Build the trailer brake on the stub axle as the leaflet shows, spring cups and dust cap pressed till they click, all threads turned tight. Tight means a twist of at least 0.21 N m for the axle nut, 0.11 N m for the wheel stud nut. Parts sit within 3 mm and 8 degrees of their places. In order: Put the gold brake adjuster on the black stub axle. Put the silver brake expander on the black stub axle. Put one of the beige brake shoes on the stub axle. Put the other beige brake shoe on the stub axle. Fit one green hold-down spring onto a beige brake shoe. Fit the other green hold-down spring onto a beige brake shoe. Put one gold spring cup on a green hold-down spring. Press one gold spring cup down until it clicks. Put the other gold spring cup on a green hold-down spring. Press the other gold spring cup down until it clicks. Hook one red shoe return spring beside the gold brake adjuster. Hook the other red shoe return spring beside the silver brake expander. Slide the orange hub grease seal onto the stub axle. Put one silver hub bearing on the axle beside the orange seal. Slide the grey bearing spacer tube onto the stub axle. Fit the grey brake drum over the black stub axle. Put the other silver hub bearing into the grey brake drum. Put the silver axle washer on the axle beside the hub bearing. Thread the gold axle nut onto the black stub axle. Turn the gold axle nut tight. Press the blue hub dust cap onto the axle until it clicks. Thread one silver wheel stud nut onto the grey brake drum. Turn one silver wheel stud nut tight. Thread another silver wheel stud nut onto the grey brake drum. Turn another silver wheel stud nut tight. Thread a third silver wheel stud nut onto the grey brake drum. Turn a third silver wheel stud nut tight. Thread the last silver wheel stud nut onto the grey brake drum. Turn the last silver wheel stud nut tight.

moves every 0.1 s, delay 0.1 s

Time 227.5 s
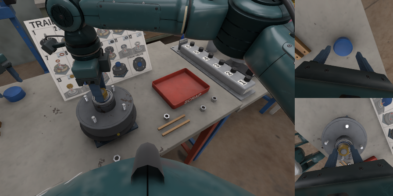C548 R467579322501600499481501598040e540526310 L361604354500600500526500597080e379537282

R500500500500446501500
R500500500500445500500
R500500500500446500500
R500500500499445500500e501501500
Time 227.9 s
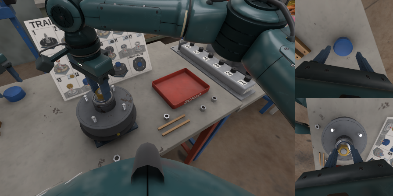C548 R467579322501600501415501552040e540527310 L361604354500600500526500597080e379537282

R500500501500446501500
R500500501500445501500
R500500500500449500500
R499500500500469500500
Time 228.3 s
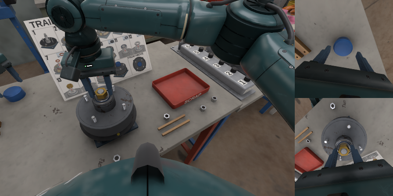C548 R467579323500600501404501471040e540529311 L361604354500600500526500597080e379537282

hold
hold
R500500500500500500500
hold
R500500500500502500482
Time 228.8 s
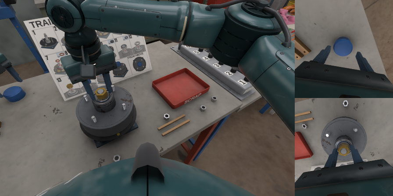C548 R467579323500600502416501446040e540530311 L361604354500600500526500597080e379537282

R501500499500513500500e500497500
R501500499500526500500
R500500500500539500500
R500500500500549499500e498496499
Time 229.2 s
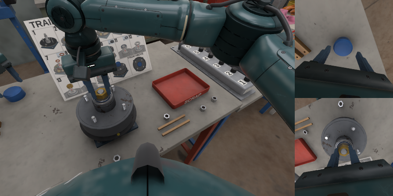C548 R467579322500600501407501465029e540529311 L361604354500600500526500597080e379537282

R500500500500553499500
R500500500500553499500e498495499
R500500500500554499500
R500500500500555499500
